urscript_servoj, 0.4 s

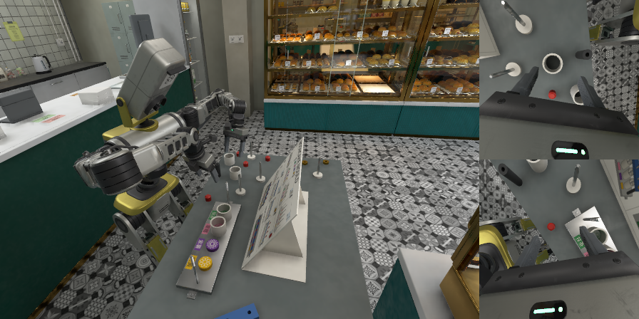R joints 113 17 -96 125 -77 61 21, 265 53 1000, 1 31 -95, 100 -6 -1, 77. L joints 89 100 -78 142 -68 88 -56, 235 287 977, -3 -27 -96, -99 14 0, 77. Torso joints 383. Base. Camera 783 -521 1529, -46 72 -52, 86 51 -6
servoj([1.9704, 0.3004, -1.6680, 2.1866, -1.3486, 1.0716, 0.3604]) # right
rq_move(77) # right
servoj([1.5528, 1.7511, -1.3573, 2.4704, -1.1914, 1.5317, -0.9712]) # left
rq_move(76) # left
set_torso([0.383])
set_base([0.000, 0.000, 0.0000])

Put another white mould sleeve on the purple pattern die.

servoj([1.8615, 0.0121, -1.6840, 1.9377, -1.4364, 0.9741, 0.2651]) # right
servoj([1.5667, 2.1360, -1.5141, 2.4461, -1.1869, 1.5799, -1.5030]) # left
set_base([0.000, 0.000, -0.0002])
